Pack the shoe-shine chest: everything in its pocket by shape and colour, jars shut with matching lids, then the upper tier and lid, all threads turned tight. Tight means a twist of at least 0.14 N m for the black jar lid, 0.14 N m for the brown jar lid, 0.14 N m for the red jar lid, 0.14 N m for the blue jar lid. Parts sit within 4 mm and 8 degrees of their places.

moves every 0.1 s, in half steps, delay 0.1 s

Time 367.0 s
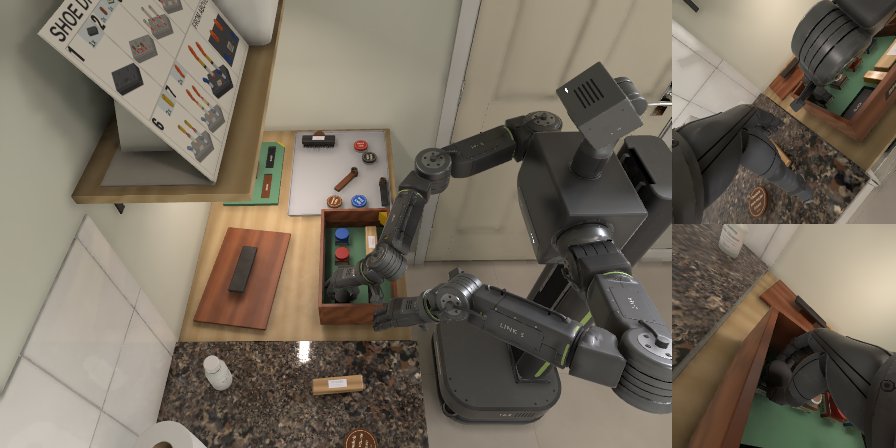C551 R496757403494600501403494523033t512516604i520561605m505562605r491535547l482535543e557707466 L528724367500600500597500474081t513510603i518411604m503410605r489410602l476412586e611664318

Rt503521495i499490498m500490497
Ri499489498
R502498501501500502500t501511498i499494499m500495499
R502496501501500504500t500499500i499500500m500499500
R504496501502500506500t500499500i500501500m500501500
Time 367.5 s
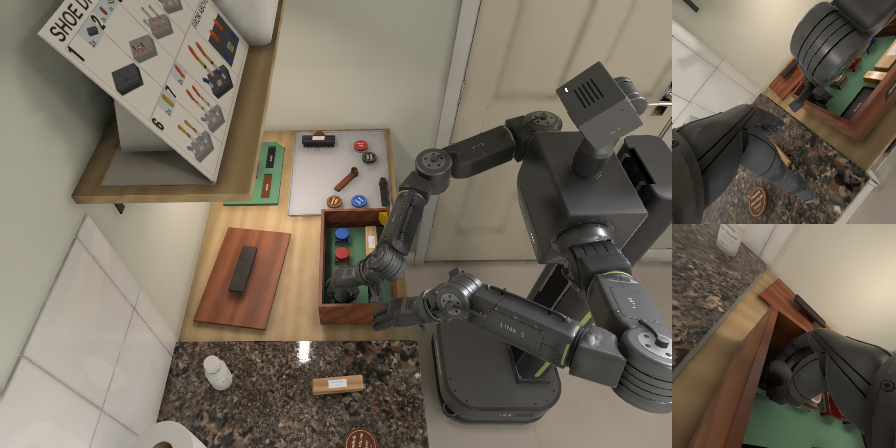C551 R496757403494600502403494524033t513516604i520562605m505562605r491536547l482535543e557707465 L528724367500600500597500474081t513510603i518411604m503410605r489410602l476412586e611664318

R504496501502500508500t500498500i500502500m500502500
R504490501502492508500t500499500i500502500m500502500
R503478503502478506500t500498500i500503500m500503500
R503472503501456502500t500496500i500505500m500504500r500500502l500499503
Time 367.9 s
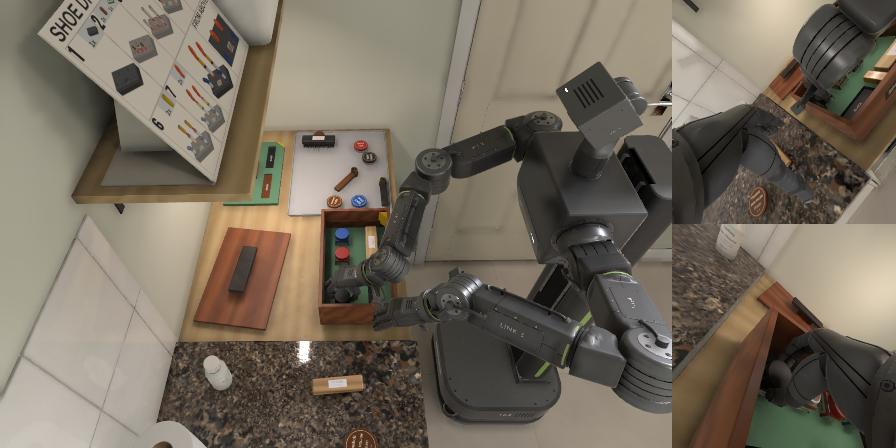C551 R496757403490600503403490523038t512514604i520564605m505564606r491536547l482535543e557706466 L528724367500600500597500474081t513510603i518411604m503410605r489410602l476412586e611664318

R502474506500434500500r500499503e479482571
R502480506498416501500r500498504l500498505e481490587
R502488506498408501500r500499504e484492583
R503496505498406501500r500500503l500500502
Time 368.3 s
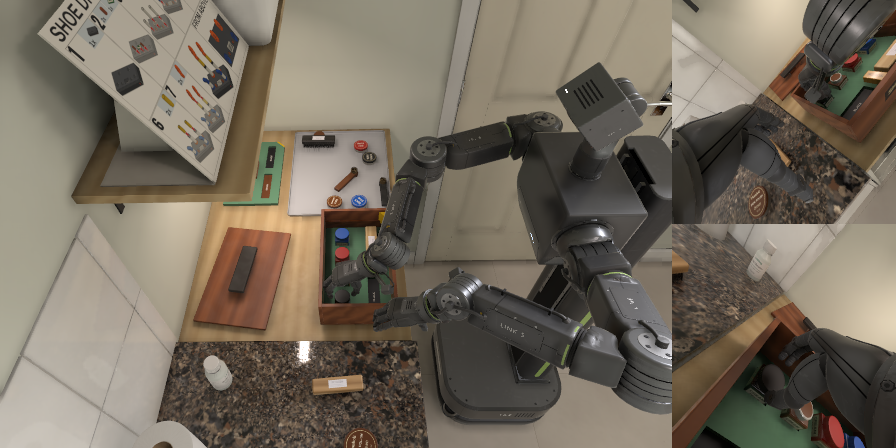C551 R496753403489599500401489491045t512510604i520568605m505568606r491534550l481534546e554704476 L528724367500600500597500474081t513510603i518411604m503410605r489410602l476412586e611664318

R503506503499404498500r500501503l501500501
R503506503499404498500r500500502l501500501
R499496504498404501500
R499498504496414501500r500500501l500500501
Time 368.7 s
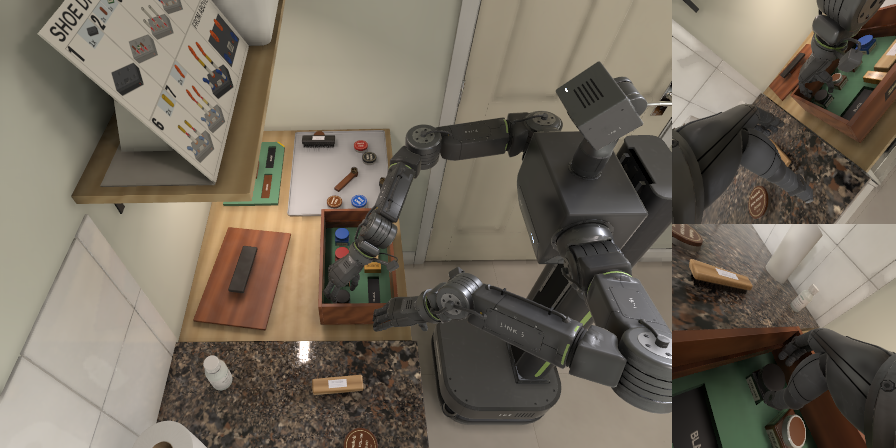C551 R496754403492600495420491440046t512510604i520569605m505568606r491534554l482533548e553705487 L528724367500600500597500474081t513510603i518411604m503410605r489410602l476412586e611664318

R499514502496428501500r500500501l500500501
R501526502496450501500
R502522501498472501500
R502512501502488499500t501505500i500495500m501495500
